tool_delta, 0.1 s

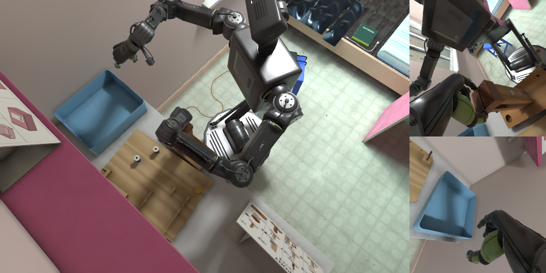R -341 952 715, -15 94 31, -90 0 -43, 38, tips 15 10 125, 14 83 126, 7 43 74, -10 40 66, -21 39 60. L -97 1005 446, -27 94 21, -64 -1 -76, 33, tips 15 -16 124, 15 -82 125, 7 -45 63, -10 -42 56, -22 -42 51. Base. Camera 1261, 1 93 36, 100 -1 0

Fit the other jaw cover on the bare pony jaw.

R500500500500500500487t500510500i500488500m500500500r500500500l500500500 L500500501500500500503t500503500i500497500m500500500r500500500l501501501 B500500500
